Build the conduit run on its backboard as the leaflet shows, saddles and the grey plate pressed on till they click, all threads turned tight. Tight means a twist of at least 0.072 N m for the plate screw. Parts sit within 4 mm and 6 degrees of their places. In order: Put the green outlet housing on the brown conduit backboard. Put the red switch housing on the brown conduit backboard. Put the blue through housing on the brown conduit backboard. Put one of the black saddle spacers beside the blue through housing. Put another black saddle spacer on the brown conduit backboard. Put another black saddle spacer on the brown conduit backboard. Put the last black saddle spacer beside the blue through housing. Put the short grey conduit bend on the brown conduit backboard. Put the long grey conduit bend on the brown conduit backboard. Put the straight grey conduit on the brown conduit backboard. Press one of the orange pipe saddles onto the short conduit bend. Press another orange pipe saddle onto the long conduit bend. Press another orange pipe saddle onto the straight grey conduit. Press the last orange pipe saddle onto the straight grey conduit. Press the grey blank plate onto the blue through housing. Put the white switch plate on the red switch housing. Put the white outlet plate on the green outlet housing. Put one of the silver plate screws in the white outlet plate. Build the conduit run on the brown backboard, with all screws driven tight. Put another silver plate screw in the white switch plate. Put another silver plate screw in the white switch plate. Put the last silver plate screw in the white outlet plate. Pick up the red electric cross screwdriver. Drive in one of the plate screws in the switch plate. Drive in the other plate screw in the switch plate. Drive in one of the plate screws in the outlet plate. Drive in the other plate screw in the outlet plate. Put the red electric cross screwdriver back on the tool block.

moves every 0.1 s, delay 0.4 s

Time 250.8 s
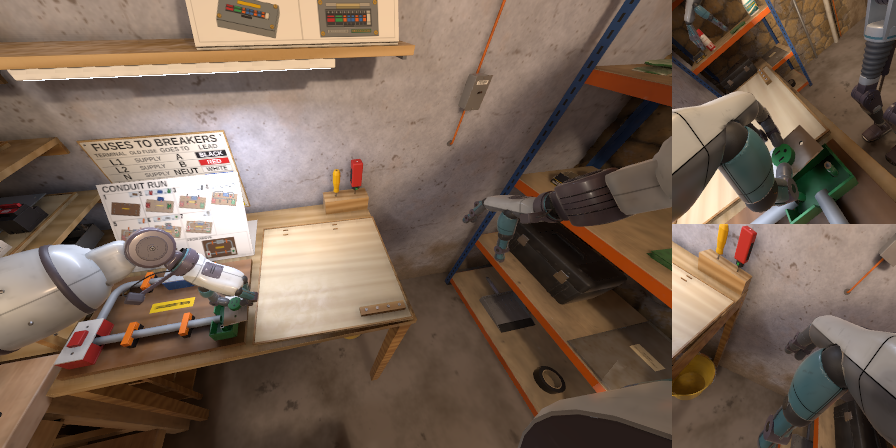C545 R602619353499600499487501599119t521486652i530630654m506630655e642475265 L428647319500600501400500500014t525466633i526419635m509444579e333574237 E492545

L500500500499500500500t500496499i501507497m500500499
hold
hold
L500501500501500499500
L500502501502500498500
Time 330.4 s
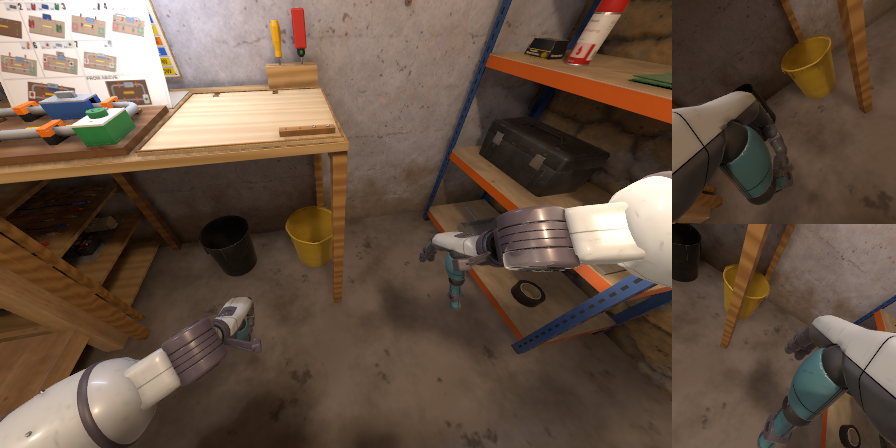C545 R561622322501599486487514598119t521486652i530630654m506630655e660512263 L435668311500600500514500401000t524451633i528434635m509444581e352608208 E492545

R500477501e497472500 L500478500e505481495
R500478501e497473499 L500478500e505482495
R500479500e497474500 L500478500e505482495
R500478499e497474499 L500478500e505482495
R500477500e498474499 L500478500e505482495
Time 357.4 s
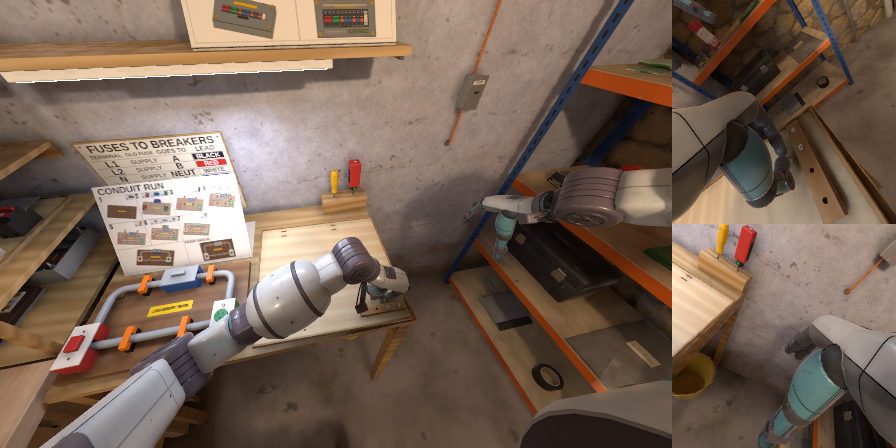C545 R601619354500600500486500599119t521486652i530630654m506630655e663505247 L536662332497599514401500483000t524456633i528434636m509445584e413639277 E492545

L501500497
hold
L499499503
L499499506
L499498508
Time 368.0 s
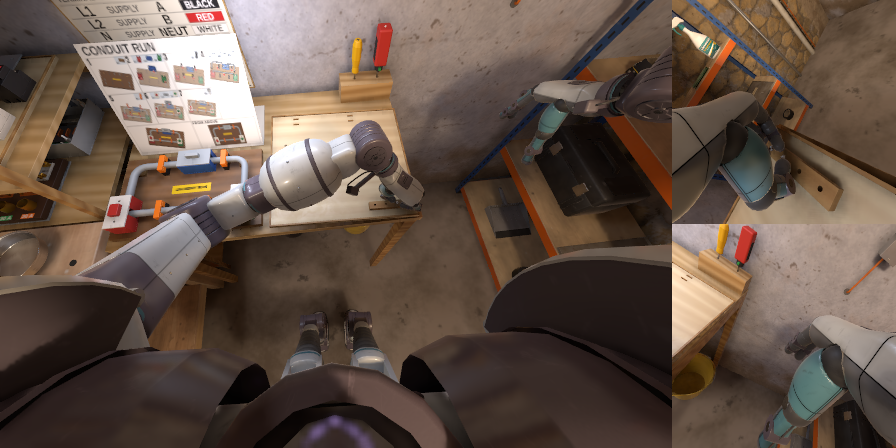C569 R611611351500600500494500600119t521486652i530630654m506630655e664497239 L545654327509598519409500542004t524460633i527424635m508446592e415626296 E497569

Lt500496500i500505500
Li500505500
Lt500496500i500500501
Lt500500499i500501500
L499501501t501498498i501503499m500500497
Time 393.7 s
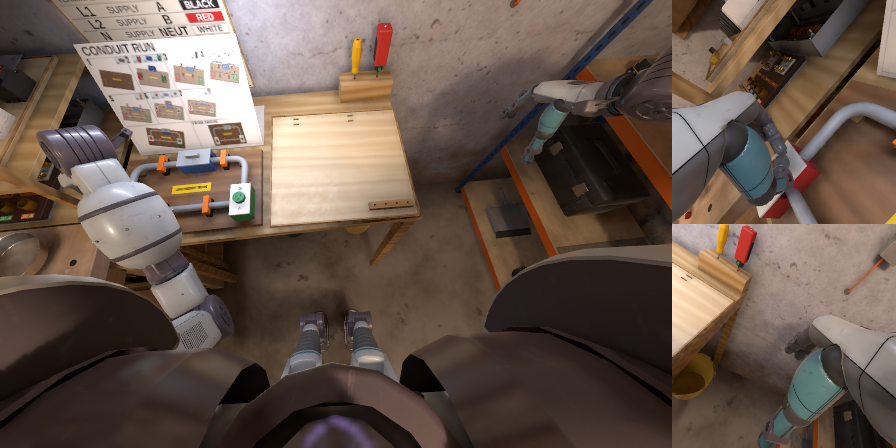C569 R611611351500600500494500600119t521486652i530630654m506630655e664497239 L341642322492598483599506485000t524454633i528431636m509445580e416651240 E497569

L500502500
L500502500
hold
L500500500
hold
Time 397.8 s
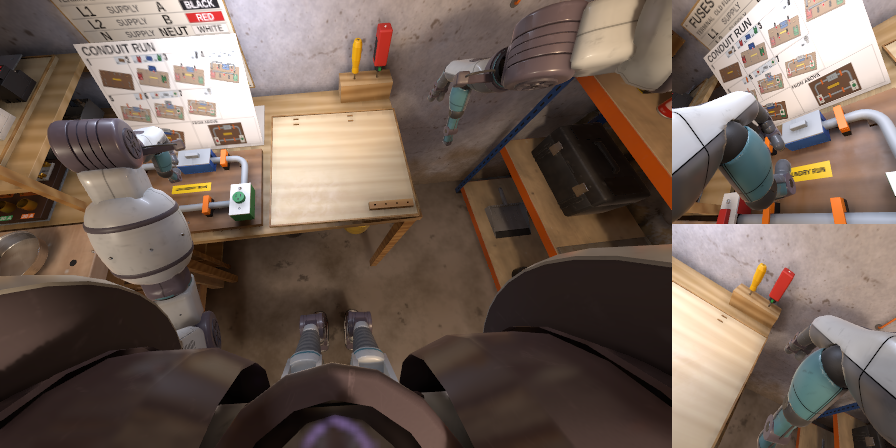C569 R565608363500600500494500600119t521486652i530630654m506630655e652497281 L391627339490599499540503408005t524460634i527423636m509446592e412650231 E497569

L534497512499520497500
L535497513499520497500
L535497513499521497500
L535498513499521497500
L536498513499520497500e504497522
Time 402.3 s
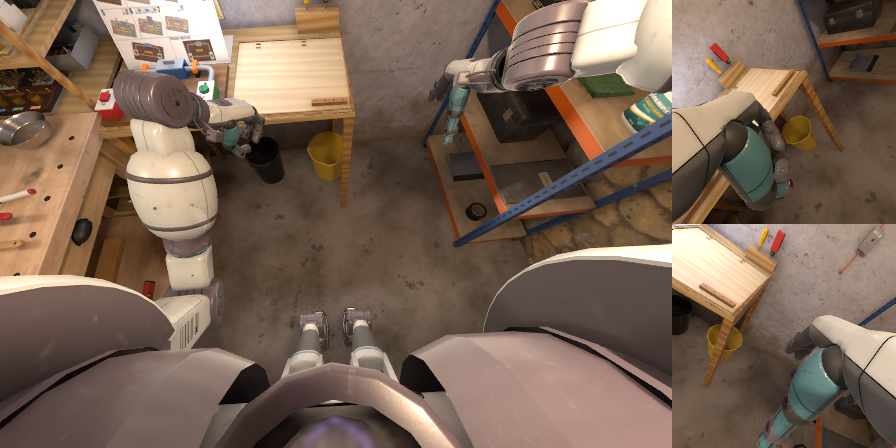C569 R565608363500600501494499600119t521486652i530630654m506630655e651497281 L439624355500600500456500410005t524460634i527423636m509446592e411647253 E497569

hold
hold
hold
E504486
E513459
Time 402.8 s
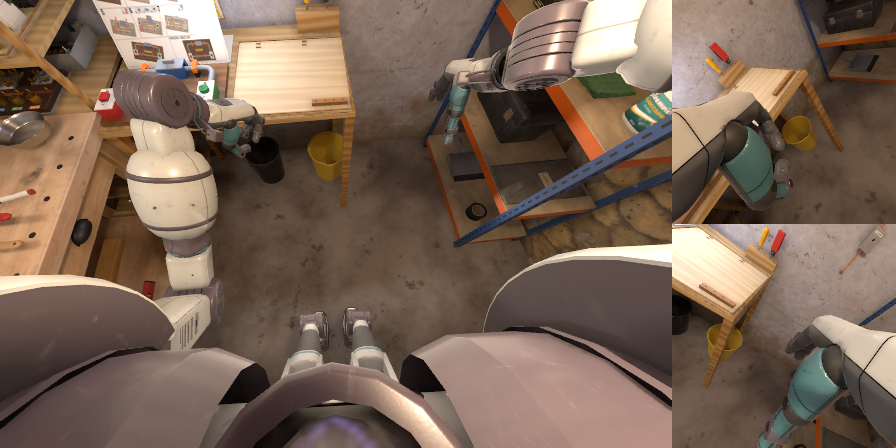C569 R565608363500600500494500600119t521486652i530630654m506630655e651497281 L439625355500600500456500410005t524460634i527423636m509446592e412647253 E497569

E524427
E531408
E530410
E522435
hold
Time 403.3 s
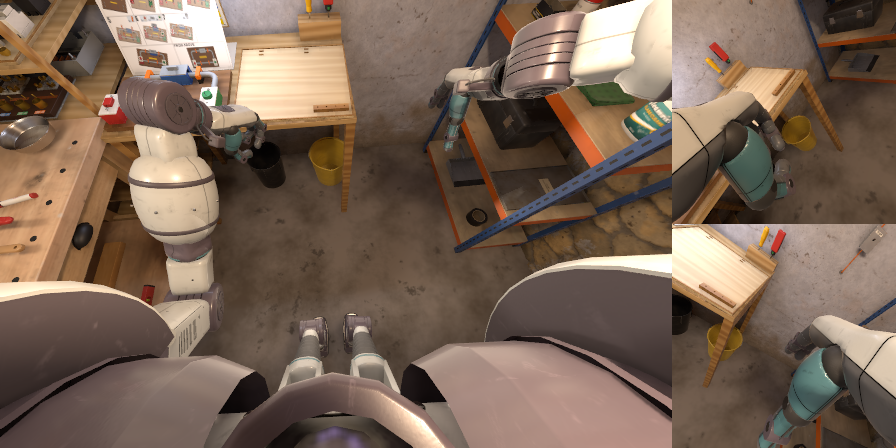C567 R567609361500600500496500600119t521486652i530630654m506630655e652498278 L441625355500600500455500411005t524460634i527423636m509446592e412648253 E498566

hold
hold
hold
hold
hold
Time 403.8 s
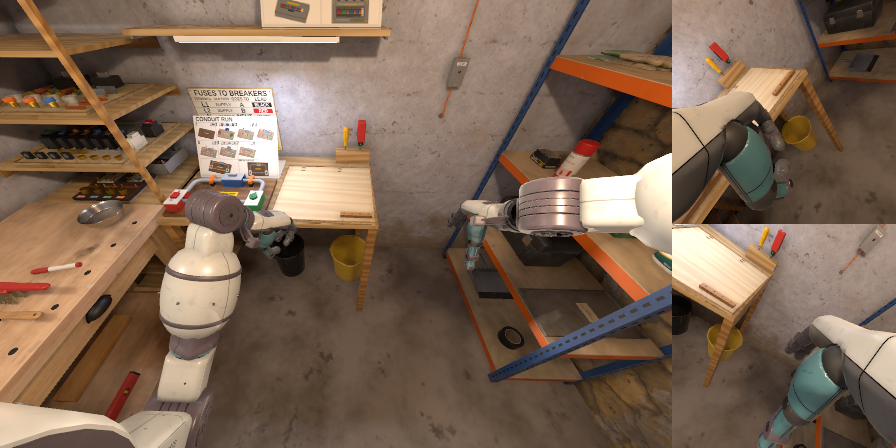C544 R583616345500600500509500600119t521486652i530630654m506630655e657505252 L457633356500600500443500418005t524460634i527423636m509446592e415655259 E505544

hold
hold
hold
R500501500 L500501500
R500505500 L500505500e495502500
R500510500499500500500e502510503 L500510499499500500500e490505500
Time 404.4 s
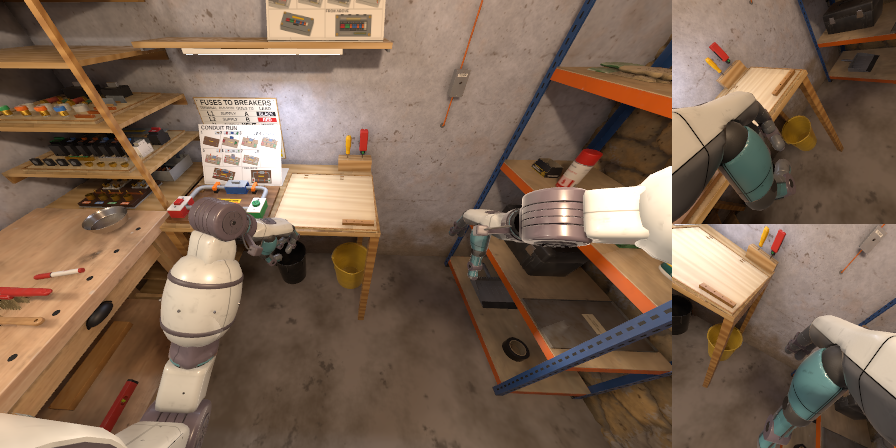C543 R584617345500600500509500600119t521486652i530630654m506630655e657506251 L458633356500600500443500418005t524460634i527423636m509446592e416655259 E506543

R500515499e504516503 L500514499e487509500
R500515500e506520502 L500515500e488513502
R500518500500500500500e507525501 L499518499e489517503
R500522499e508531501 L500522499499500500500e489522504
R500522500500500500500e508533500 L500522500e488522505
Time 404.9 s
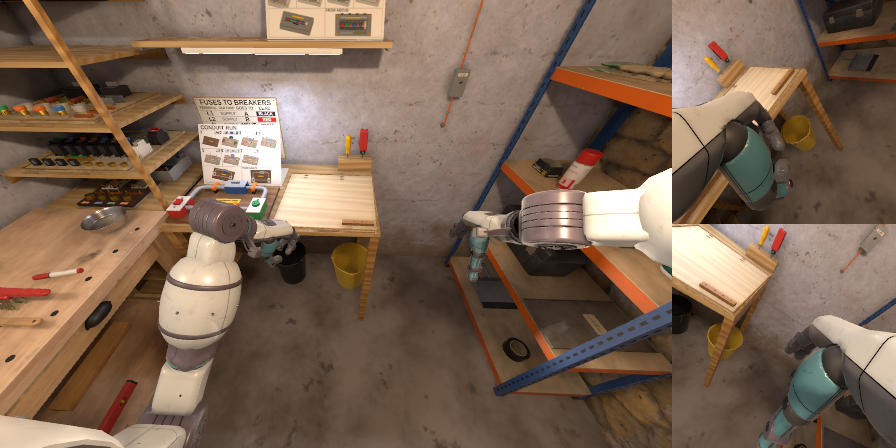C543 R583618343500600500509500600119t521486652i530630654m506630655e657506251 L458635355500600499443499418005t524460634i527423636m509446592e414655258 E506543

R500525500e507533501 L500525500e488523502
R499527500e505533503 L500527500e488523500
R500525500e505532501 L500525500e490523501
R500521500e505530499 L500521500e491522504
R500520500e504529498 L500519500e493522505
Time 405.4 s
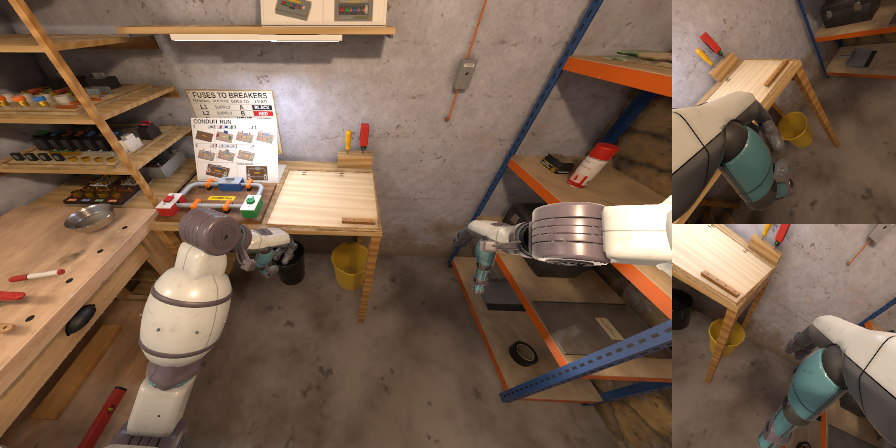C543 R583617334500600499510501600119t521486652i530630654m506630655e660509243 L457634346499600498443498418005t524460634i527423636m509446592e407653250 E506543

R500520500e504529499 L500520500e494522504
R500522500e503528499 L500522501e494522502
R500520500e503526499 L500520501e494521503
R500519500e503525499 L500519500e494520503
R500520500e502525499 L500519500e493519501
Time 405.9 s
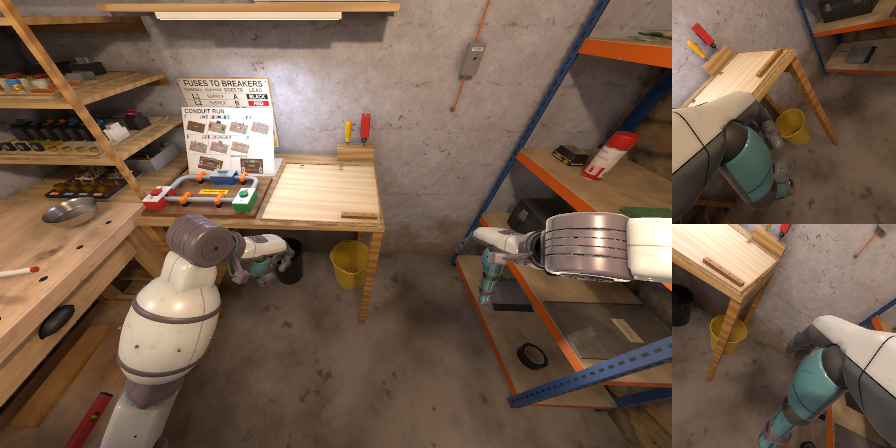C543 R582616327500600499509501600119t521486652i530630654m506630655e661511236 L456632338500600498443498418005t524460634i527423636m509446592e401651244 E506543

R500519500e502524499 L500519500501500500500e494519501
R500520500e502524500 L500520500e494520501
R500520501e502525500 L500521500e494520502
R500523500e502526501 L500523500e494520501
R500522501e502525500 L500522501e494520501
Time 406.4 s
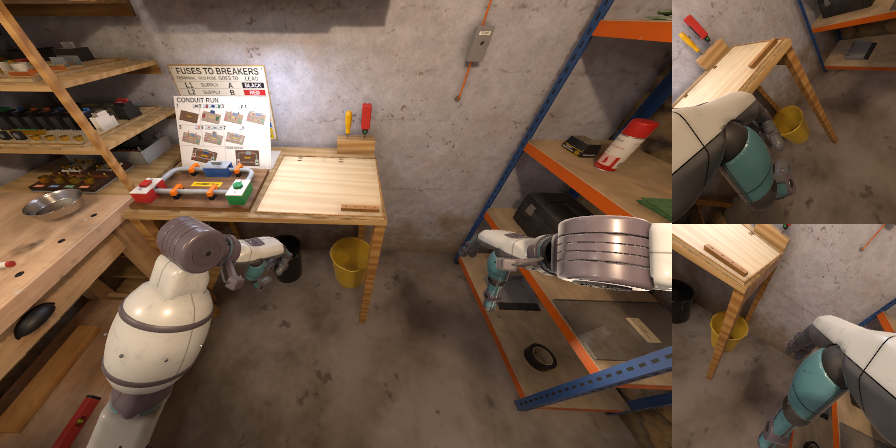C543 R581614323500600499509501600119t521486652i530630654m506630655e662512231 L456630334500600498443498418005t524460634i527423636m509446592e398649241 E506543

R500523500e502525500 L500523501e494520500
R500522500e502525500 L500522501e495519501
R500522500e502524500 L500521500e495519500
R500521500501500500500e502523500 L499520500e495518500
R500521500e501523501 L499521500e494518499
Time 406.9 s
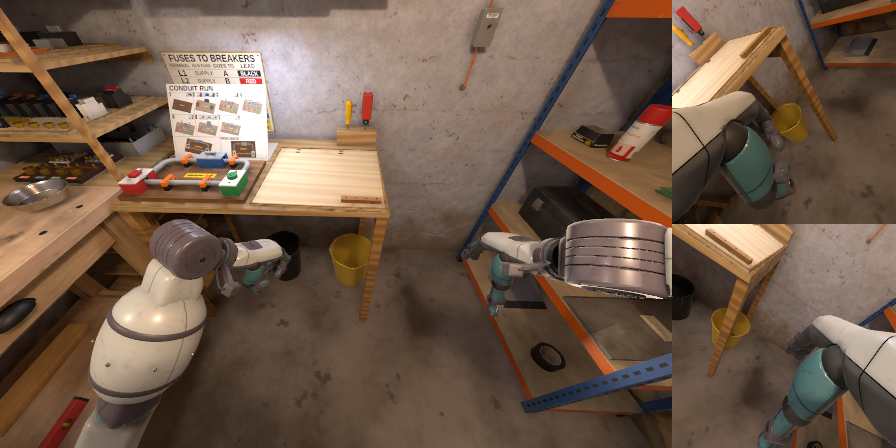C543 R581612320500600499509501600119t521486652i530630654m506630655e663512228 L456629331499600499443499418005t524460634i527423636m509446592e394647238 E506543

R500521500e501523501 L500521500e494518500
R500521501e501523501 L501521500e495519501
R500523501e502525501 L500523500e495519500
R500523500e502525501 L500523501e494519500
R500523500e502525501 L500523500e494519499
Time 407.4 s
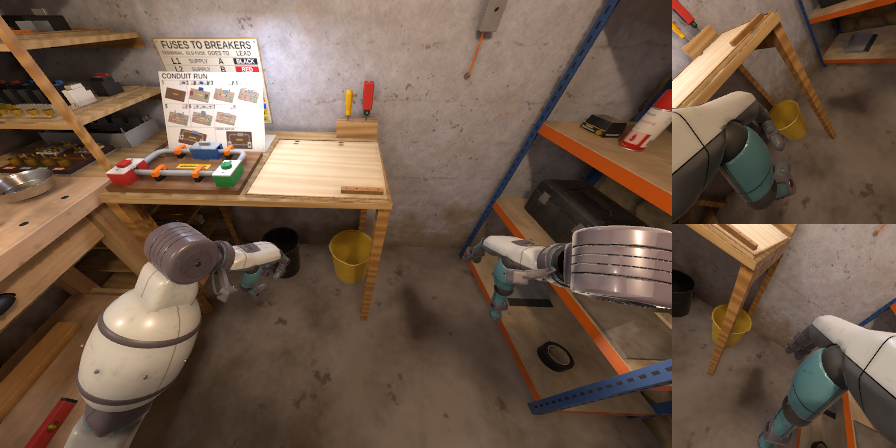C543 R581612317500600499509500600119t521486652i530630654m506630655e664513225 L455628329499600499443499418005t524460634i527423636m509446592e391645236 E506543

R500521500e502525500 L500521500e494519501
R500522500e502525501 L500522500e494519500
R500523500e502524502 L500521500e494519501
R500525500499500500500e501525503 L500522500e494519501
R500529501498500500500e501526506 L500523500e494520501
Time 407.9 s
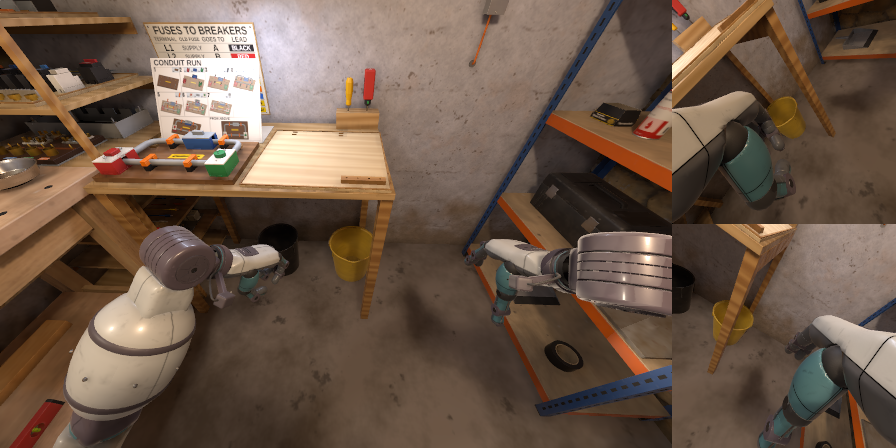C543 R580612315500600500509500600119t521486652i530630654m506630655e664514223 L455628326499600499443499418005t524460634i527423636m509446592e388643233 E506543

R500531501498500500500e501526507 L500523501e493520502
R500533501498500500500e501526508 L500522501e493520502
R500532500498500501500e501526507 L500522500e493519502
R500532500498500501500e501525507 L500521500e493519502
R500532500498500500500e501525508 L500521500e492519502
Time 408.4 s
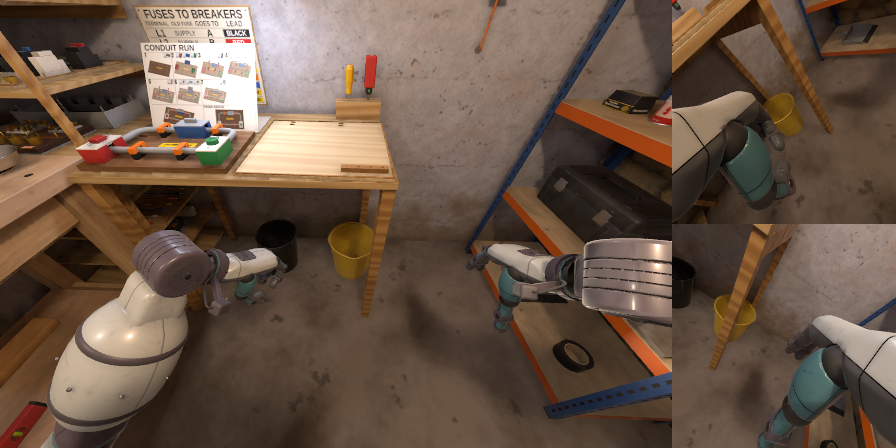C543 R580612312500600498510502600119t521486652i530630654m506630655e665515221 L455628323499600499443499418005t524460634i527423636m509446592e385641231 E506543

R500533501497500500500e500526509 L500521500e491518503
R500532501e501526508 L500521500e491518503
R500530501498500500500e501525507 L500519501e491517505
R500527500498500500500e501525505 L500516500e490517506
R500522500e502526502 L500514500e482510510
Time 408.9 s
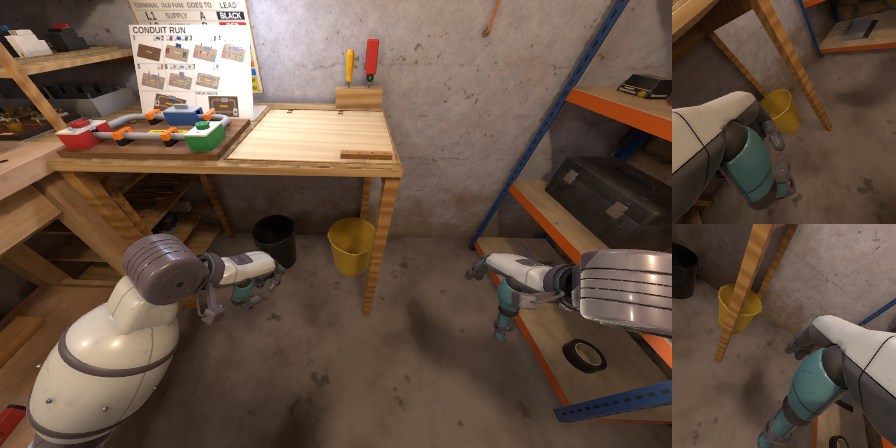C543 R580616308500600495510505599119t521486652i530630654m506630655e664515221 L454626319499600499443499418005t524460634i527423636m509446592e381638228 E506543

R500516500499500500500e502520500 L500510501e467492512
R500511500e501512501 L499506502e456474512
Le461470508
R500503500 L499502500500500499500e477480502
Le491492498
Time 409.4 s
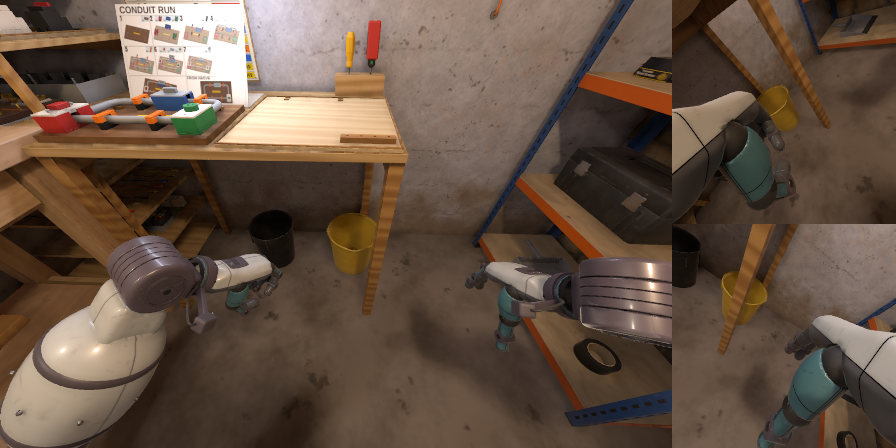C544 R579618304499600491510509599119t521486652i530630654m506630655e665516220 L454623315500600499443499418005t524460634i527423636m509446592e375633227 E506543

hold
hold
hold
R500506500499500500500e500502502 L500506500e485489504
R500514500e500509504 L500516501499500500500e465473512
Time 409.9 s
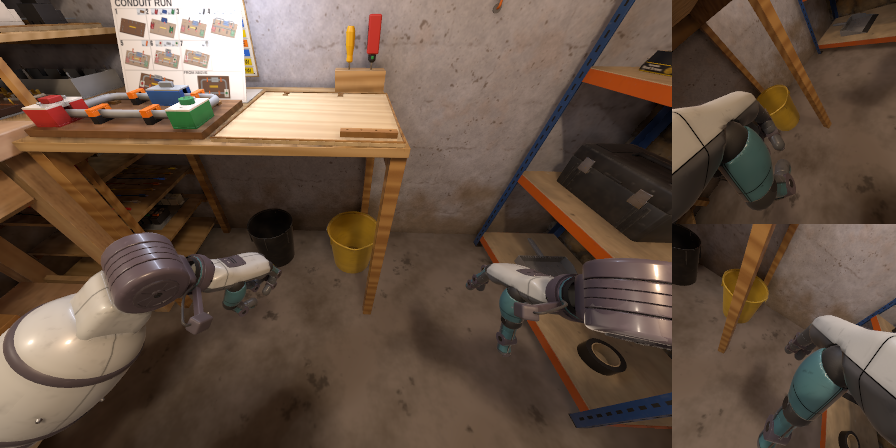C543 R579618303499600491509509599119t521486652i530630654m506630655e665516220 L454621315500600500443499418005t524460634i527423636m509446592e360620231 E506543

R500526501498500501500e499516508 L500529501498500500500e468484511
R500535502498500501500e500522511 L500537502497500500500e485508504
R501538502498500500500e500525513 L500539501e498524498
R501532501498500500500e501527509 L500532501498500500500e499525500
R500521501e502524502 L500521500e499521504
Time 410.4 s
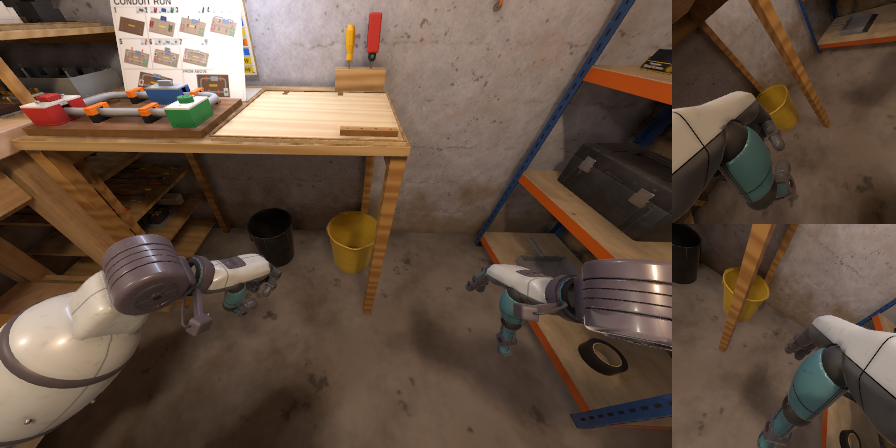C543 R579618302499599490510510599119t521486652i530630654m506630655e665515220 L454622314500600499443499418005t524460634i527423636m509446592e354614232 E506543

hold
hold
hold
hold
hold
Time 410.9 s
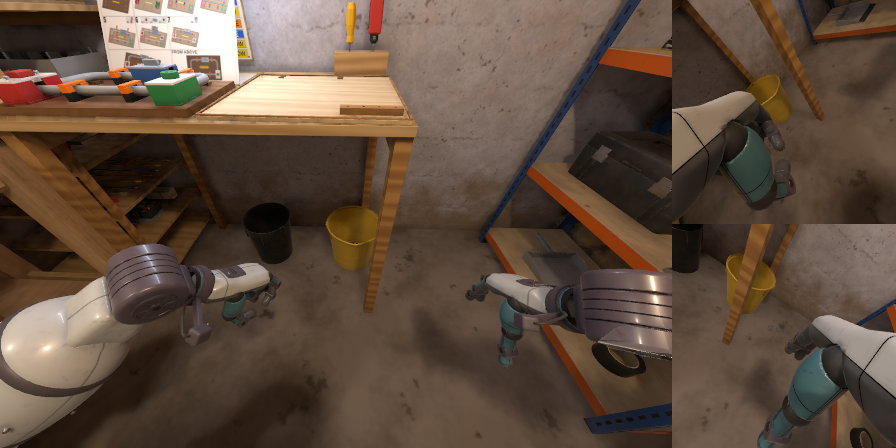C544 R579621298499599486509514599119t521486652i530630654m506630655e664514220 L453625310499600495443496418005t524460634i527423636m509446592e350608229 E506543

hold
hold
E513500
E539500
E574500
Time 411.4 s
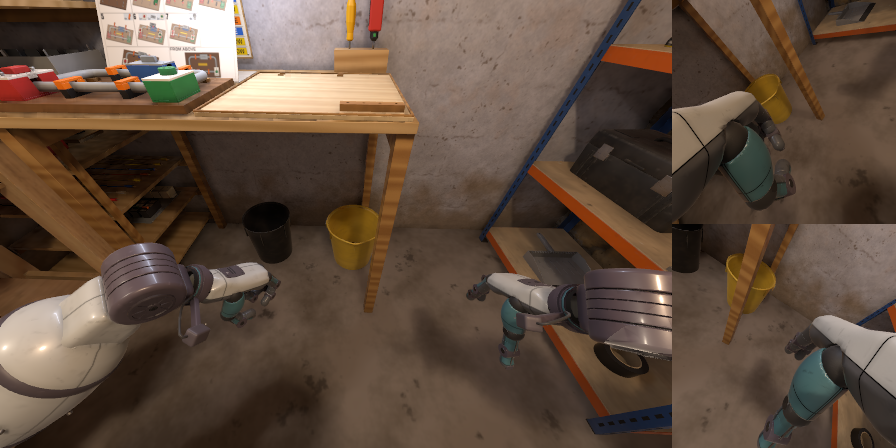C543 R579620298499599487509514599119t521486652i530630654m506630655e664514219 L453624310499600496443496418005t524460634i527423636m509446592e350608229 E506543

E608500
E633500
E643500
E637500
E616500
E582500
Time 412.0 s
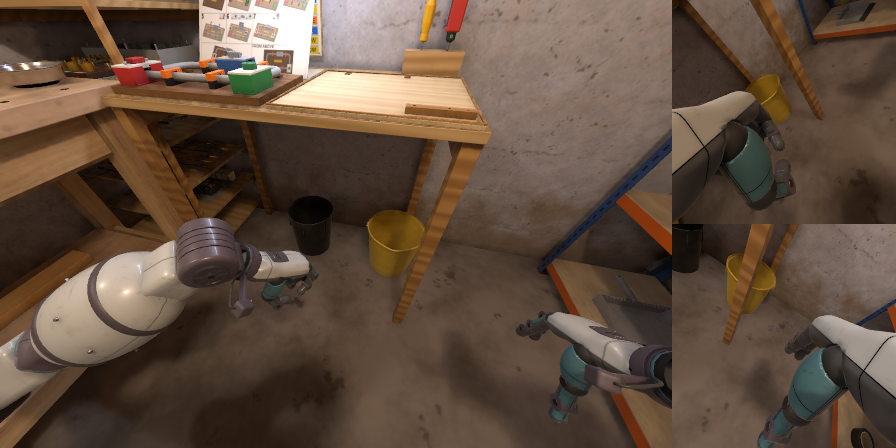C543 R596620271495599487538514592119t521486652i530630654m506630655e655514171 L479624319498600496421496438005t524460634i527423636m509446592e357608272 E523543

hold
hold
hold
hold
hold
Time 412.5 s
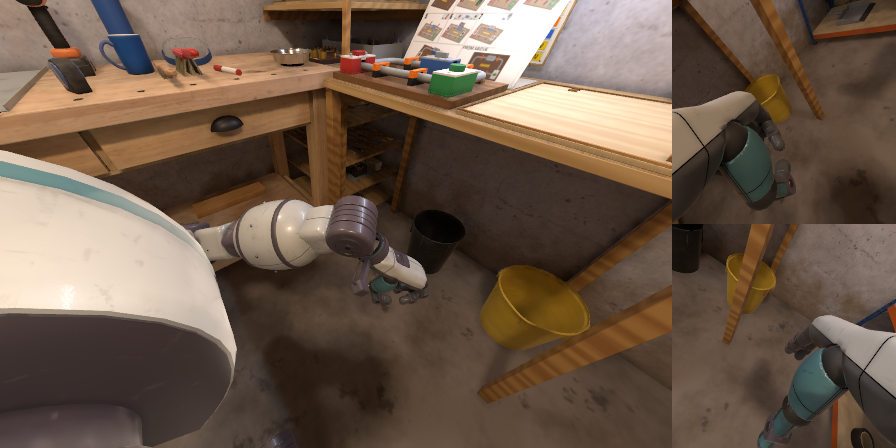C543 R603620207488599493584514553119t521486652i530630654m506630655e594514091 L535624313496600498400496495005t524460634i527423636m509446592e408608345 E558543

hold
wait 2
L498505504500496500500
L496511508500491500500
L494517512500486500500
L492520514500483500500
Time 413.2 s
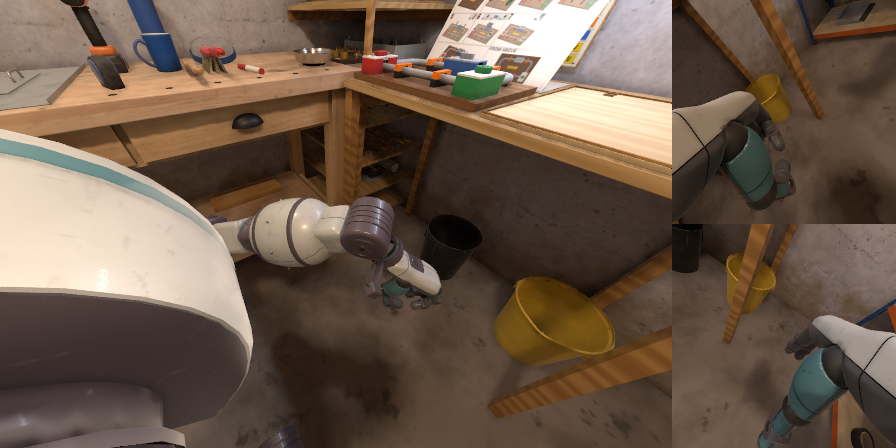C543 R602620203488599493586514550119t521486652i530630654m506630655e588514087 L539624312496600498400496499005t524460634i527423636m509446592e413608349 E560543

L491522515501481500500
L491523516501481500500
L491524517501480499500
L491524517501480499500
L491524516502480500500
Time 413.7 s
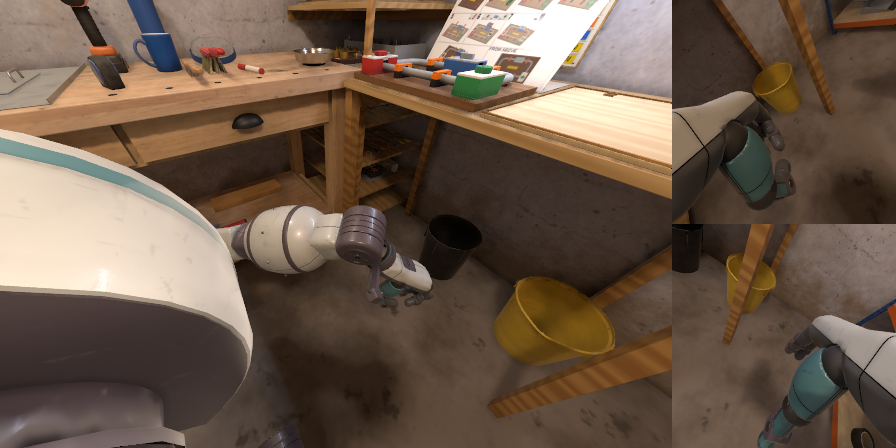C543 R602620203488599493586514550119t521486652i530630654m506630655e588514087 L537630316497600497402496482005t524460634i527423636m509446592e408611344 E560543

L491523516502479500500
L491524517502479500500
L491524517502480500500
L491524517502480501500
L491524517501479501500
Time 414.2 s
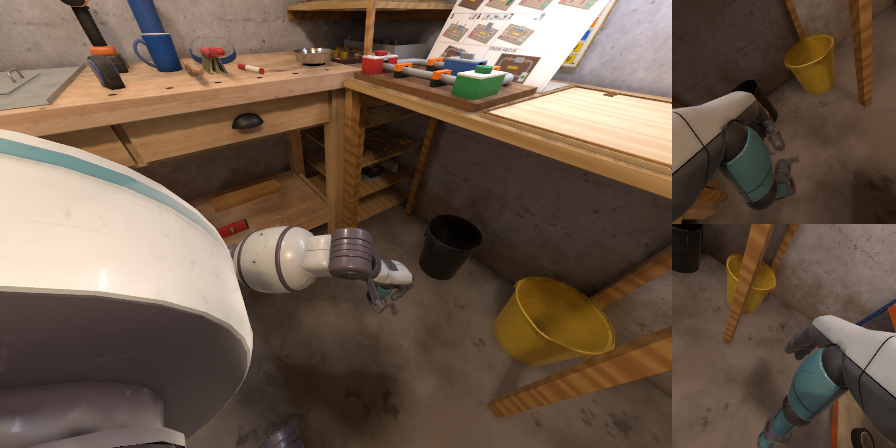C543 R602620203488599493586514550119t521486652i530630654m506630655e588514087 L532642324499600496413497450005t524460634i527423636m509446592e400618332 E560543

L492524516501479500500
L492524516502480500500
L492524516502480501500
L491524517502480501500
L492523516501479501500e509515478
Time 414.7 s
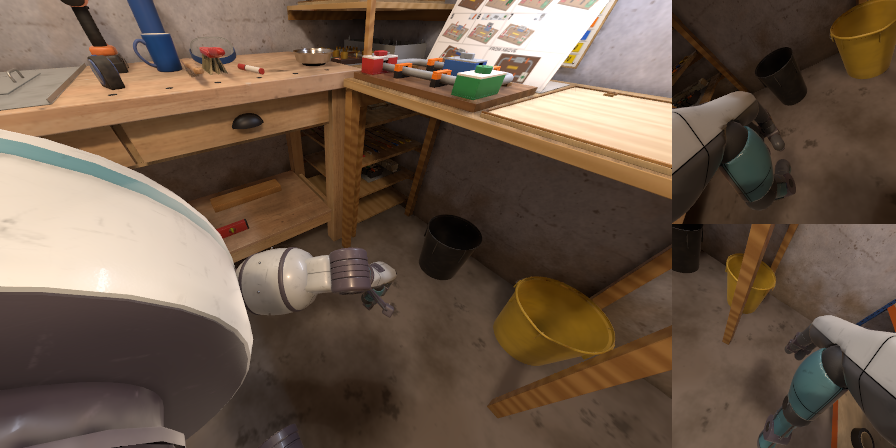C543 R602620203488599493586514550119t521486652i530630654m506630655e588514087 L528654333500600497436497423005t524460634i527423636m509446592e398627318 E560543

L491524517501479501500
L492523517502480501500
L492524516502480501500
L493521515502481500500
L493520514501483500500
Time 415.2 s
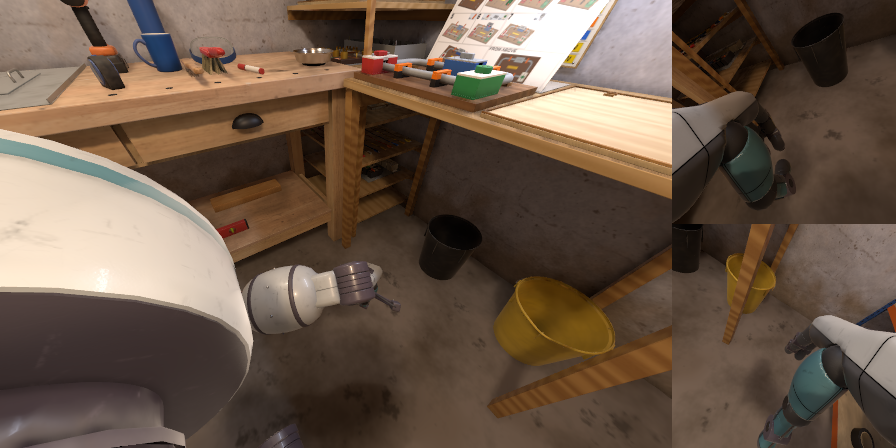C543 R602620203488599493586514550119t521486652i530630654m506630655e588514087 L524666341501600498467498406005t524460634i527423636m509446592e401635304 E560543

L494516512501486501500
L496513509501489501500
L498507505501494501500
Le502501501
hold
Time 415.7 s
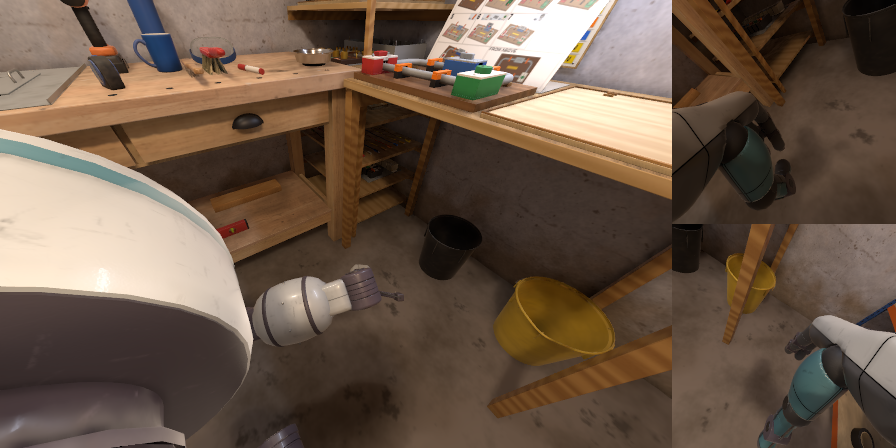C543 R602620203488599493586514550119t521486652i530630654m506630655e588514087 L520677350501600499500499400005t524460634i527423636m509446592e408641294 E560543

hold
hold
L497501498500504500500
L494503497500508500500
L490506495500514500500
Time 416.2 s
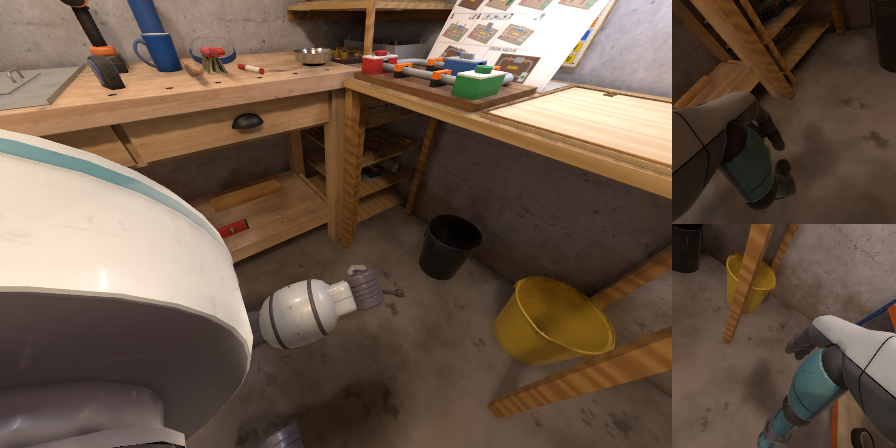C543 R602620203488599493586514550119t521486652i530630654m506630655e588514087 L518680352500600500510500400005t524460634i527423636m509446592e411643292 E560543

L488507493500517500500e463479511
L486507492500520499500e458474515
L485507492500520499500e458471516
L485508491499521499500
L485508491499521500500
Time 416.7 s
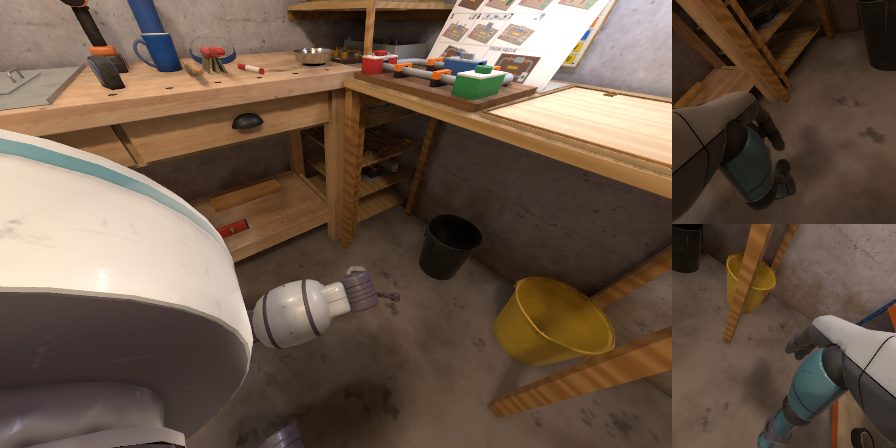C543 R602620203488599493586514550119t521486652i530630654m506630655e588514087 L516681351500600500499500400005t524460634i527423636m509446592e405640293 E560543

L485508492499521499500
L485507492500521499500
L484507492500521499500e470461524
L484507492500521499500e474459527
L485508492499520499500
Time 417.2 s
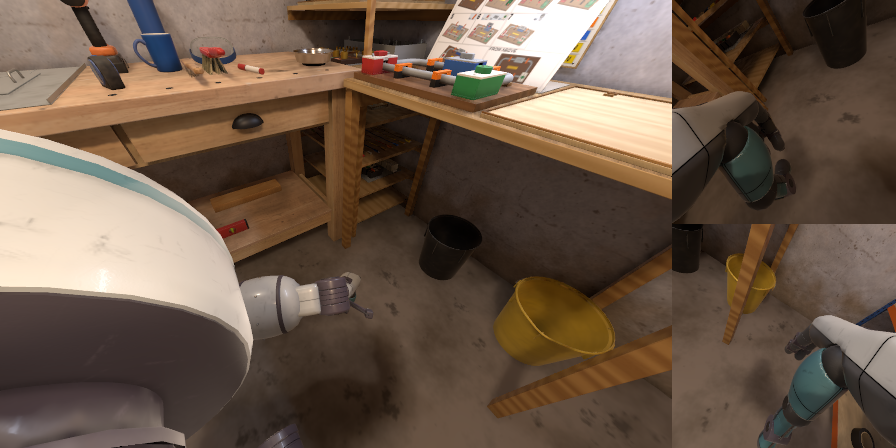C543 R602620203488599493586514550119t521486652i530630654m506630655e588514087 L509685347499600500465500406005t524460634i527423636m509446592e385626302 E560543

L485508492499520500500
L485508492499521500500
L485507492499521500500
L485507492499521499500
L485508493499521499500
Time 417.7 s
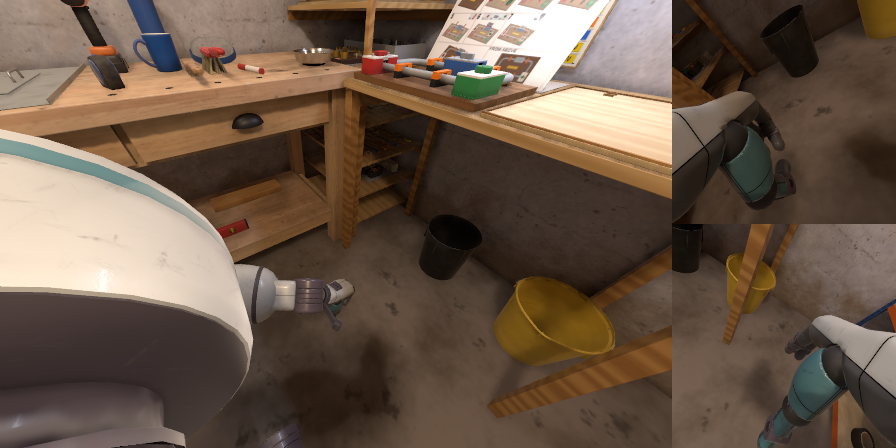C543 R602620203488599493586514550119t521486652i530630654m506630655e588514087 L502689343500600501434501425005t524460634i527423636m509446592e372608313 E560543

L485508493500521499500
L484507492500520500500
L478507488499520500500
L472505484499521499500
L467504480499521498500
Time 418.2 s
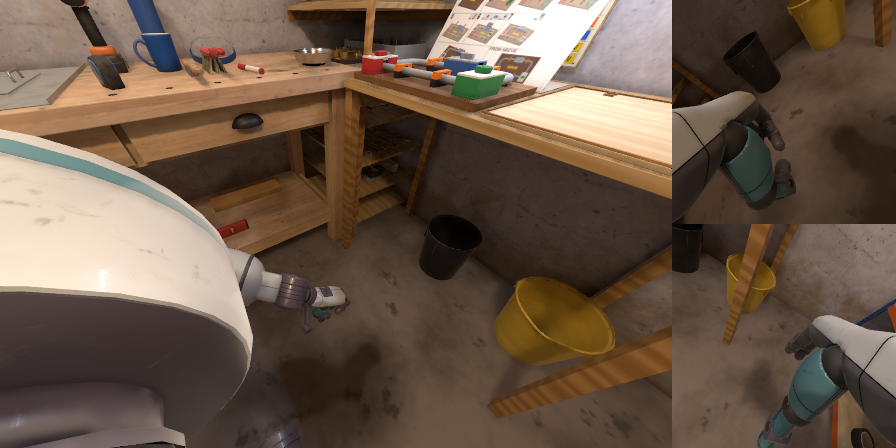C543 R602620203488599493586514550119t521486652i530630654m506630655e588514087 L495693338500600501411501453005t524460634i527423636m509446592e367589328 E560543

L464503478500521498500
L464503478500520498500
L464503478499520498500
L464504478499520498500
L463504478499521498500
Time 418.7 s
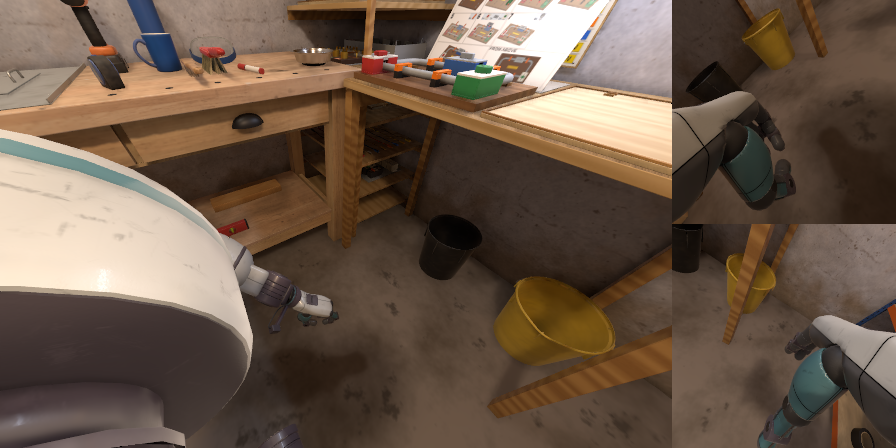C543 R602620203488599493586514550119t521486652i530630654m506630655e588514087 L483695331502600501401502488005t524460634i527423636m509446592e367570340 E560543

L464503479499521498500
L464503479498520499500
L464503478498520499500
L464503478499520499500
L464504479499521499500
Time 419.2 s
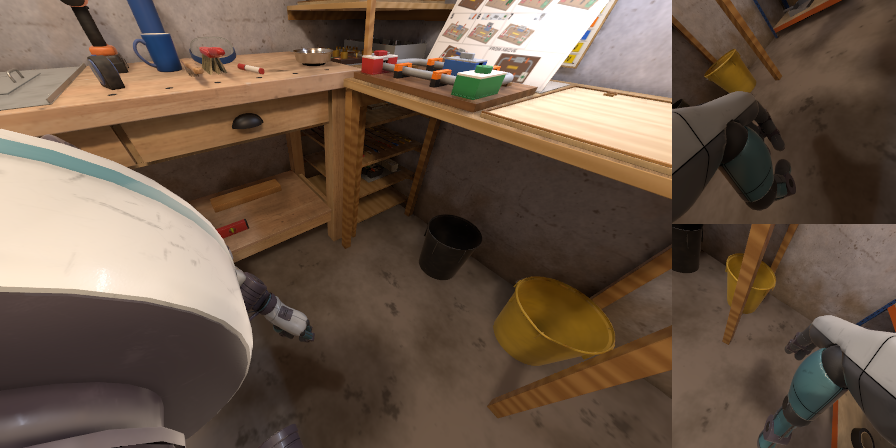C543 R602620203488599493586514550119t521486652i530630654m506630655e588514087 L465697320507600500403506524005t524460634i527423636m509446592e367557344 E560543

L464504479498521499500e512493512
L465503479498521499500e513495512
L464503479498520499500e514495513
L466503480498519499500e517497515
L469503481498518500500e517499514
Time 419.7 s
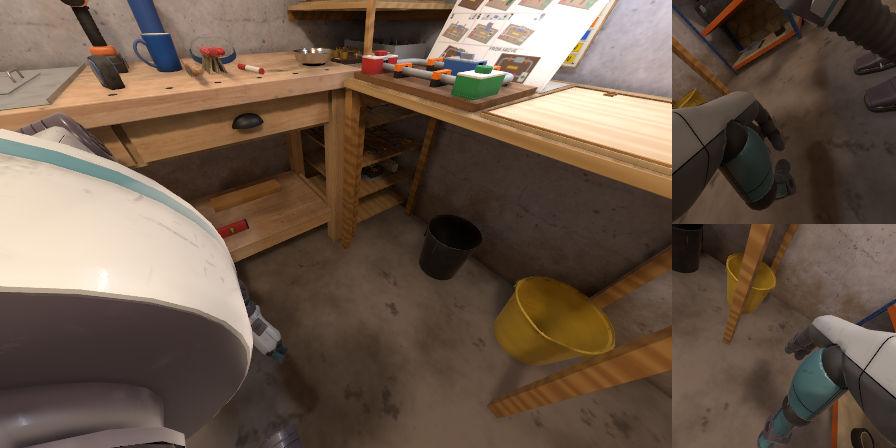C543 R602620203488599493586514550119t521486652i530630654m506630655e588514087 L447699309509600496418510556005t524460634i527423636m509446592e371549350 E560543

L476502485498515500500
L482502490499511500500
L490501495499506500500
hold
hold
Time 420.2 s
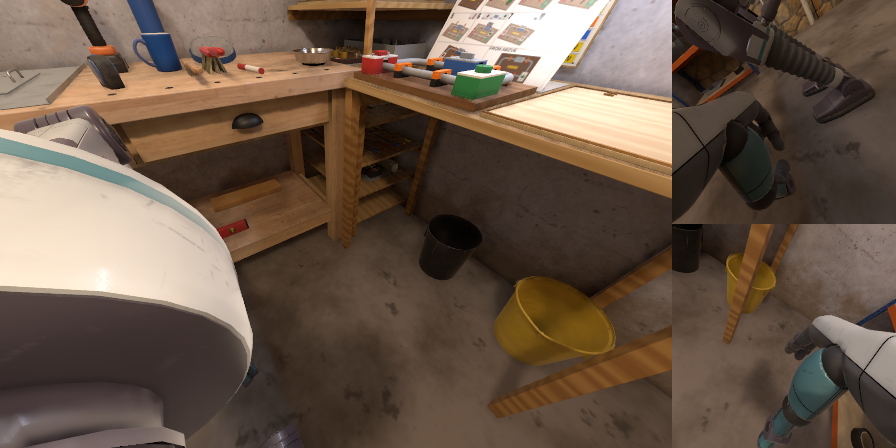C543 R602620203488599493586514549119t521486652i530630654m506630655e588514087 L429700298509599490442514580005t524460634i527423636m509446592e376547355 E560543

L500500500500500501500
hold
hold
L501501500
R500498500
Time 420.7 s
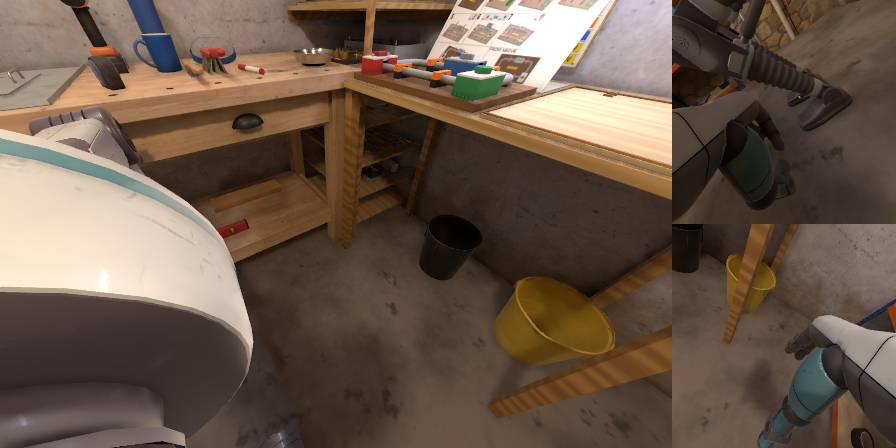C543 R602621203488599493586514550119t521486652i530630654m506630655e588514087 L424701295508599488451515586005t524460634i527423636m509446592e379548357 E560543

R500495500e499495500 Le497501497
R500492500e499490501 Le495501494
R500490500e500486502 Le493501493
R500489500e500484502 Le492501492
R500487500e499482502 L499501500e492501491
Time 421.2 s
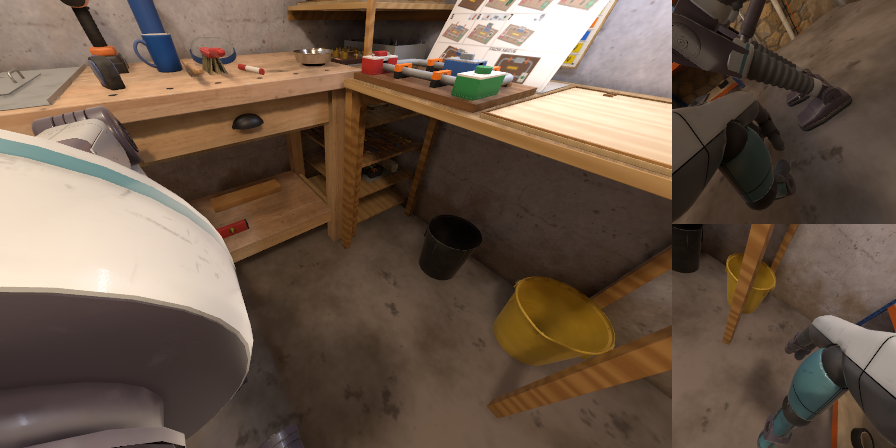C543 R602620203488599493586514550119t521486652i530630654m506630655e588514087 L425701295508599488450515586005t524460634i527423636m509446592e379548357 E560543

R500484500e499479502 L499501499e491501490
R500482500e499476503 Le491501488
R500481500e500474503 Le491501487
R500480500e499472504 Le491501487
R500479500e498473503 Le492501488
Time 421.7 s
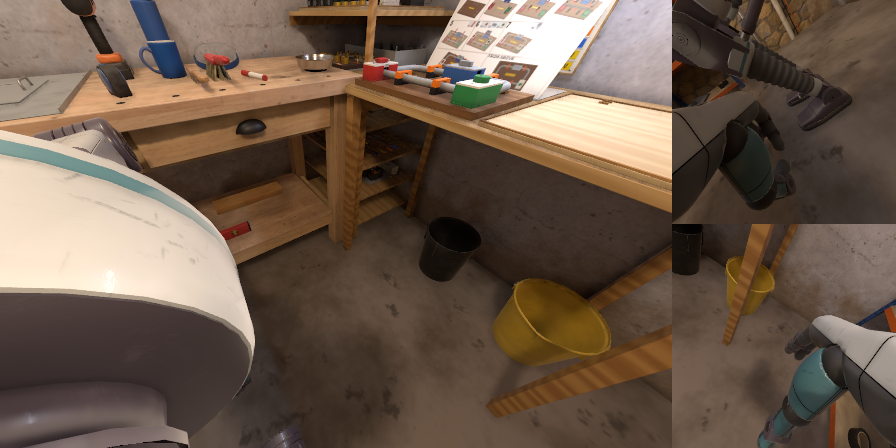C543 R603620203488599493586514550119t521486652i530630654m506630655e589512089 L426706296508599488450515586005t524460634i527423636m509446592e377553354 E560543

R500478500e497475501 Le494501489
R501476500e497474501 Le495500488
R500476500e498471502 L500500499e494500486
R500477500e498471503 Le495501486
R500479500e499473503 Le496500487
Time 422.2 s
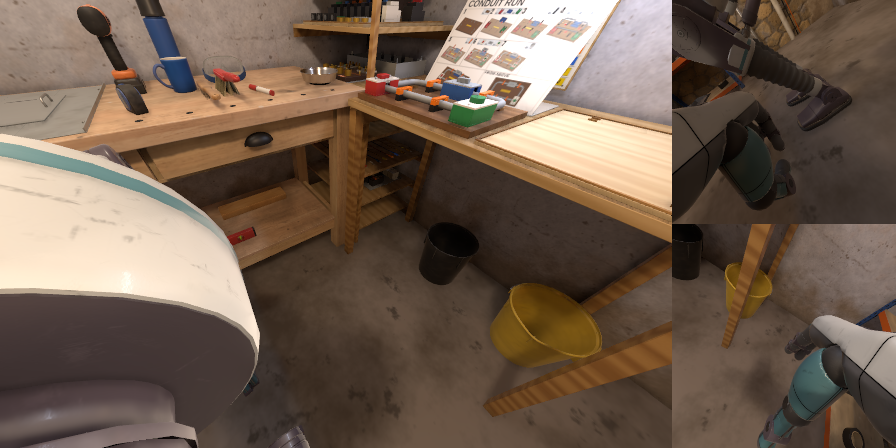C543 R607622205488599493586514550119t521486652i530630654m506630655e592511092 L429718298508599488450515586005t524460634i527423636m509446592e375565350 E560543

R500479500e499472503 Le498499488
R500477500e498471503 Le498499487
R500477500e498472503 L500500500e499499487
R500478500e499473503 Le500499487
R500479500e499473504 Le501499487
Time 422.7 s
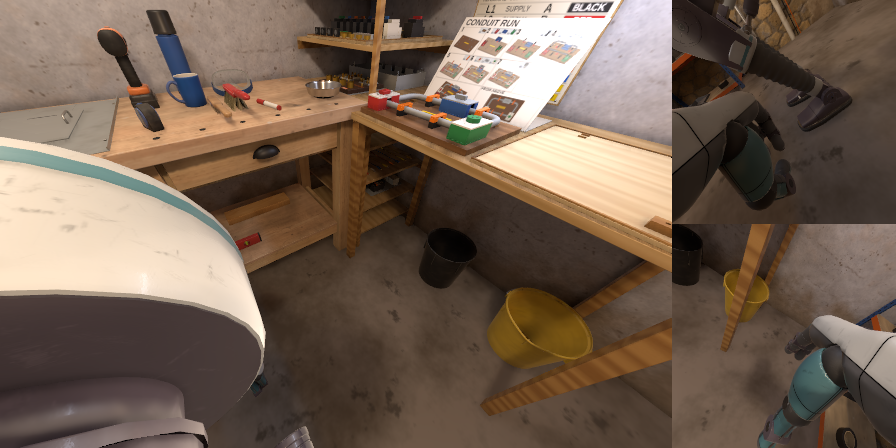C543 R610623207488599493586514550119t521486652i530630654m506630655e594510095 L433730300508599488450515586005t524460634i527423636m509446592e376578345 E560543

R500481500e499474504 Le501499487
R500482500e499476503 L500499499e502499488
R500483500e500478503 Le503498489
R500484500e500480502 Le503498490
R500486500e499484502 Le503499492
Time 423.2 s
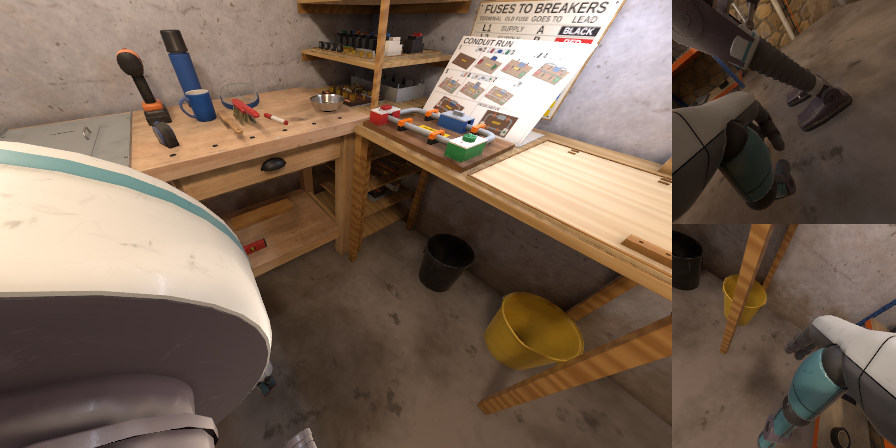C543 R614625209488599493586514550119t521486652i530630654m506630655e597509099 L436744302508599488450515586005t524460634i527423636m509446592e379591341 E560543

R500488500e499487500 Le502499494
R500490500e499490501
R500492500e499492500
R500495500e499495499
L501499500
